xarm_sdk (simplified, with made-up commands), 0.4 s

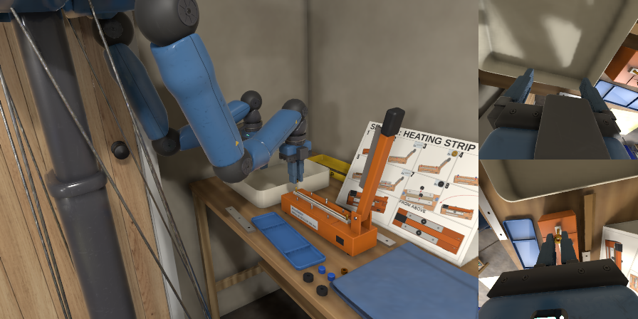R 505 -59 900, 0 0 -100, 100 -6 0, 15. L 478 134 913, 0 0 -100, 0 -100 0, 94. Base. Camera -166 -844 1347, 48 81 -34, 84 -53 -8
right.set_servo_cartesian([505.3, -59.4, 899.7, -179.9, 0.1, 86.4])
right.set_gripper_position(135)
left.set_servo_cartesian([478.1, 133.6, 913.0, -180.0, 0.0, 0.0])
left.set_gripper_position(850)
base.move(0.0, 0.0, 0.0)

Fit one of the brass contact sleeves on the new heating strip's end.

right.set_servo_cartesian([505.2, -59.7, 888.9, -179.9, 0.1, 86.4])
right.set_gripper_position(87)
left.set_servo_cartesian([478.2, 133.8, 912.9, -180.0, 0.0, 0.0])
